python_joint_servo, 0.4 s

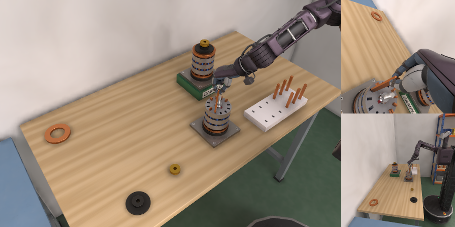R joints 112 10 -117 102 64 -48 81, 509 101 238, 5 3 -100, 89 46 6, 0, tips 14 34 104, 16 47 105, 6 38 53, -8 36 47, -18 35 43. Torso joints 719. Base. Camera 19 681 891, 56 -42 -72, -60 -80 0
arm.servo_j([1.962, 0.180, -2.047, 1.786, 1.111, -0.839, 1.422])
arm.gripper.move(0.000)
arm.move_thumb(0.014, 0.034, 0.104)
arm.move_index(0.016, 0.047, 0.105)
arm.move_middle(0.006, 0.038, 0.053)
arm.move_ring(-0.008, 0.036, 0.047)
arm.move_little(-0.018, 0.035, 0.043)
torso.move(0.719)
base.move(0.000, 0.000, 0.000)

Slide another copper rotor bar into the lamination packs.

arm.servo_j([1.951, 0.178, -2.050, 1.786, 1.094, -0.839, 1.432])
arm.move_thumb(0.017, 0.047, 0.099)
arm.move_index(0.016, 0.034, 0.100)
